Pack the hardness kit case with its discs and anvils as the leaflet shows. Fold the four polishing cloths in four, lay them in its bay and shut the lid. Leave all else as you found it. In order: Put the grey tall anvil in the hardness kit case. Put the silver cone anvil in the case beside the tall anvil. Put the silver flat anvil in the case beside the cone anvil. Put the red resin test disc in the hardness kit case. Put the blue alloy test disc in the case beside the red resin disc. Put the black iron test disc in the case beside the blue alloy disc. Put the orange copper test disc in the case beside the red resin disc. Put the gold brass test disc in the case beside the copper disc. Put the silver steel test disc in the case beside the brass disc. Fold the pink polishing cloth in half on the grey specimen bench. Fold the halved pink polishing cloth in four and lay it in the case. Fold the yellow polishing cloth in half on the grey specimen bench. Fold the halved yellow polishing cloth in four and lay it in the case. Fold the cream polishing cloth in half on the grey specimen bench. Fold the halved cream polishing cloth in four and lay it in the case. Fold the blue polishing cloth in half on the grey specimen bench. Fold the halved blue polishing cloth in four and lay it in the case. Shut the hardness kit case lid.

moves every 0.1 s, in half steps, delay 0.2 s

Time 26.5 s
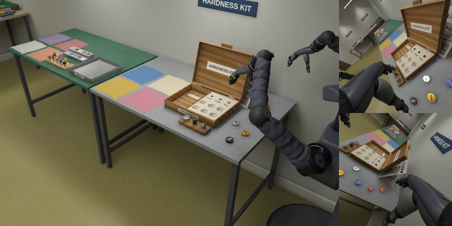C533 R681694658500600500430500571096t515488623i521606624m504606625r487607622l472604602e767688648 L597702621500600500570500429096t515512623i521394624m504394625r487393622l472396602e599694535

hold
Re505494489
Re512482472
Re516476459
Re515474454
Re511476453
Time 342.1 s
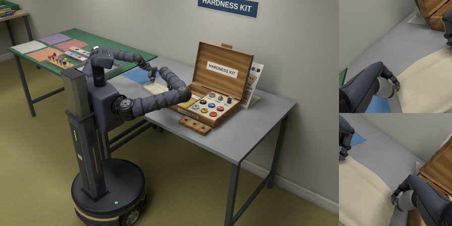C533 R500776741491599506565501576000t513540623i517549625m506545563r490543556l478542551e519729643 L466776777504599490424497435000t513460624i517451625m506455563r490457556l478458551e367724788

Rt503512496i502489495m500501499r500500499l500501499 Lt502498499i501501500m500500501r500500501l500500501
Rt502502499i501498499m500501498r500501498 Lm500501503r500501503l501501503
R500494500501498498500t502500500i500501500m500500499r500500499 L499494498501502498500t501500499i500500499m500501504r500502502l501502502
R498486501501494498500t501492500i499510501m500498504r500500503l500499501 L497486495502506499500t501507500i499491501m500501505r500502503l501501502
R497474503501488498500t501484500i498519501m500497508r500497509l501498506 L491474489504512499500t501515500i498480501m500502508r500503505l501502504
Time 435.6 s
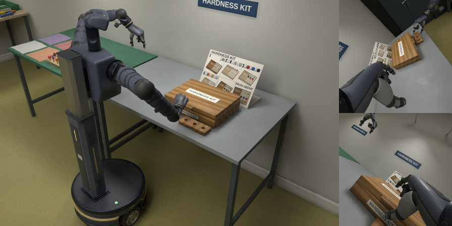C533 R515747649519569570518428567050t515503625i515591625m506544574r490540566l479539559e472673559 L447695747504599510407500536049t515497624i515410626m507457574r490460566l479461560e354665787

R496466499489504503500
R497466497487504502500
R499468498489502503500
R498472499491502504500
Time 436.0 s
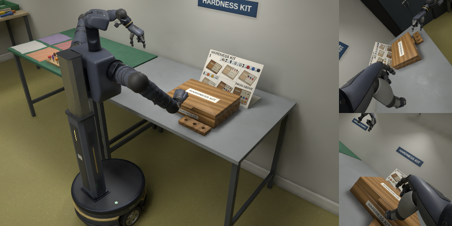C533 R514739648518577561522436573050t515503625i515591625m506544574r490540566l479539559e464662559 L447695747504599510407500536049t515497624i515410626m507457574r490460566l479461560e354665787

R498480499493502502500
R498486499495502503500
hold
hold
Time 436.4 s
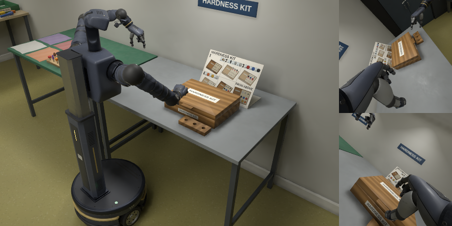C533 R514734647518581556525441577050t515503625i515591625m506544574r490540566l479539559e461656561 L447695747504599510407500536049t515497624i515410626m507457574r490460566l479461560e354665787

R500500500
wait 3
R501500498
hold
hold
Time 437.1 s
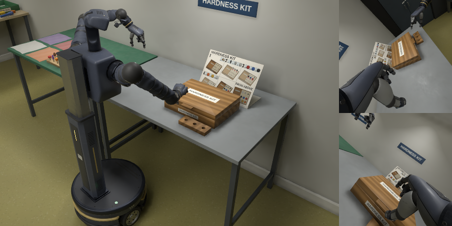C533 R514733647517582555525442578050t515503625i515591625m506544574r490540566l479539559e460655562 L447695747504599510407500536049t515497624i515410626m507457574r490460566l479461560e354665787

hold
hold
hold
hold
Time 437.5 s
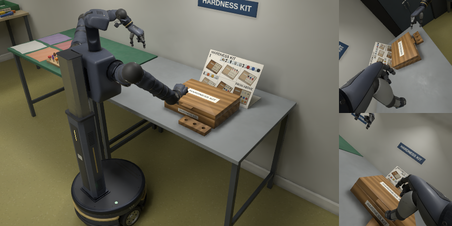C533 R514733647517582555525442578050t515503625i515591625m506544574r490540566l479539559e460655562 L447695747504599510407500536049t515497624i515410626m507457574r490460566l479461560e354665787

hold
hold
hold
hold
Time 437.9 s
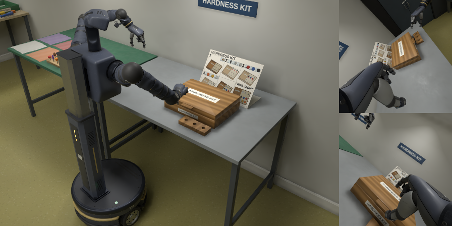C533 R514733647517582555525442578050t515503625i515591625m506544574r490540566l479539559e460655562 L447695747504599510407500536049t515497624i515410626m507457574r490460566l479461560e354665787

done
